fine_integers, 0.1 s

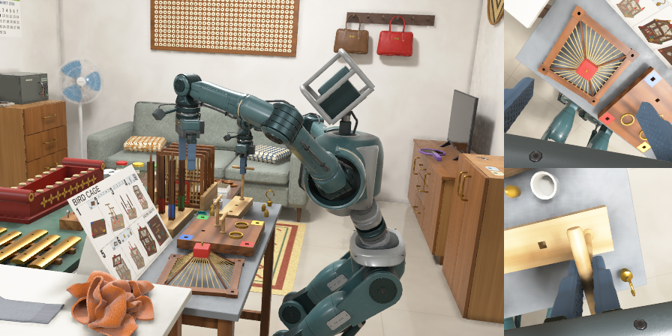R 431 -391 161, 1 0 -100, -6 -100 0, 11. L 460 330 362, 0 0 -100, 48 -88 0, 110. Base. Camera 55 1657 689, 16 -96 -24, -98 -17 5
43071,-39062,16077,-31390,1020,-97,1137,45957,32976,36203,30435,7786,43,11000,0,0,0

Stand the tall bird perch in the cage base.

43072,-39062,16977,-31385,1022,-95,30,45955,32951,36221,30435,7787,43,11000,-15,4,0
